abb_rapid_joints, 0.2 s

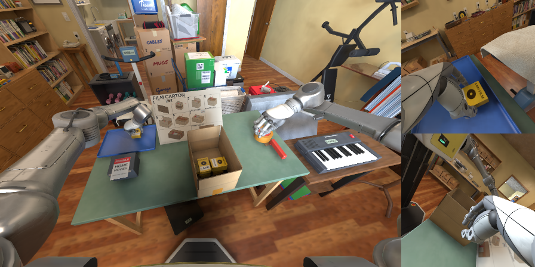R joints 53 71 -62 82 -38 77 79, 555 -274 1032, -3 30 -95, -30 91 30, 10, tips 16 37 134, 25 63 135, 6 64 135, -11 64 131. L joints 69 39 -84 36 -124 75 -52, 774 432 825, 25 5 -97, 18 -98 -1, 33, tips 13 -15 134, 16 -82 136, 7 -47 73, -11 -44 65. Torso joints 766. Base. Head 0 46. Camera 138 -1 1466, 69 0 -72, 0 -100 0
T_ROB_R: MoveAbsJ [53.3,71.1,-62.1,82.4,-38.3,76.9,79.3], vmax, fine, tool0;
T_ROB_R: g_MoveTo 10.0;
T_ROB_R: Set_thumb [16.4,37.5,134.4];
T_ROB_R: Set_index [24.8,63.5,135.4];
T_ROB_R: Set_middle [6.3,63.8,135.2];
T_ROB_R: Set_ring [-11.3,64.4,131.5];
T_ROB_L: MoveAbsJ [68.7,38.6,-84.1,36.4,-124.1,74.8,-51.6], vmax, fine, tool0;
T_ROB_L: g_MoveTo 33.3;
T_ROB_L: Set_thumb [12.7,-15.0,134.0];
T_ROB_L: Set_index [16.1,-82.0,135.6];
T_ROB_L: Set_middle [6.7,-47.0,73.2];
T_ROB_L: Set_ring [-10.8,-43.8,64.7];
Set_torso [766.3];
Set_base [0.0,0.0,0.0];
Set_head [-0.1,45.7];

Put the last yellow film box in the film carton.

T_ROB_R: MoveAbsJ [53.3,71.2,-62.1,82.5,-38.3,76.8,79.3], vmax, fine, tool0;
T_ROB_R: g_MoveTo 10.3;
T_ROB_R: Set_thumb [16.1,37.5,134.3];
T_ROB_R: Set_index [24.8,63.4,135.4];
T_ROB_R: Set_middle [6.3,64.4,135.6];
T_ROB_R: Set_ring [-11.4,64.5,131.5];
T_ROB_L: MoveAbsJ [70.2,40.9,-84.3,40.0,-123.6,76.8,-51.2], vmax, fine, tool0;
T_ROB_L: g_MoveTo 18.4;
T_ROB_L: Set_thumb [13.6,-29.3,132.2];
T_ROB_L: Set_index [17.5,-67.1,133.4];
T_ROB_L: Set_middle [6.7,-47.0,70.2];
T_ROB_L: Set_ring [-10.8,-44.8,61.7];
